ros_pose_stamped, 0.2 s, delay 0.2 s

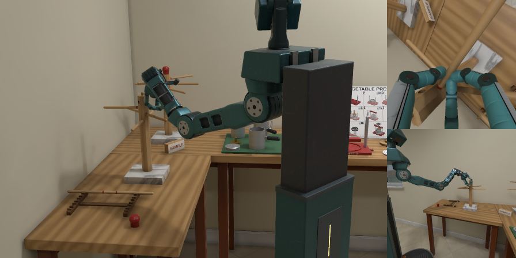R 750 -53 327, 44 -28 -85, -56 66 -50, 5, tips 0 -18 152, 6 3 148, -6 4 148. Base. Camera -895 1085 778, 75 -61 -27, -64 -77 -3
pose: {position: {x: 0.7495, y: -0.0527, z: 0.3269}, orientation: {x: -0.348, y: 0.898, z: -0.218, w: 0.160}}
gripper: {position: 0.0052}
thumb: {thumb_x: 0.0000, thumb_y: -0.0183, thumb_z: 0.1523}
index: {index_x: 0.0061, index_y: 0.0035, index_z: 0.1477}
middle: {middle_x: -0.0064, middle_y: 0.0037, middle_z: 0.1478}
base: {forward: 0.0000, left: 0.0000, turn_left: 0.000}

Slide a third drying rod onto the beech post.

pose: {position: {x: 0.7480, y: -0.0538, z: 0.3270}, orientation: {x: -0.348, y: 0.898, z: -0.217, w: 0.161}}
gripper: {position: 0.0000}
thumb: {thumb_x: 0.0000, thumb_y: -0.0113, thumb_z: 0.1484}
index: {index_x: 0.0060, index_y: 0.0035, index_z: 0.1467}
middle: {middle_x: -0.0064, middle_y: 0.0037, middle_z: 0.1468}
base: {forward: 0.0000, left: 0.0000, turn_left: -0.001}
